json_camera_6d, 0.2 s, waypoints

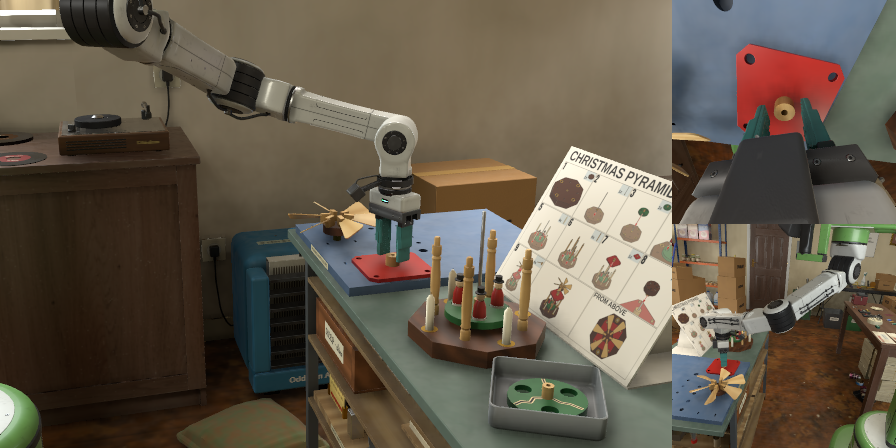R 112 54 1570, -1 95 30, 63 24 -73, 44. Base. Camera 571, 1 -95 -30
{"arm": {"position": [0.112, 0.054, 1.570], "rotation": [0.773, -0.188, 0.606, 0.635, 0.238, -0.735], "gripper": 0.044}, "base": [0.000, 0.000, 0.000]}

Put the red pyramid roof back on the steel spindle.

{"arm": {"position": [0.112, 0.066, 1.574], "rotation": [0.772, -0.189, 0.606, 0.635, 0.238, -0.735], "gripper": 0.019}, "base": [0.000, 0.000, 0.000]}
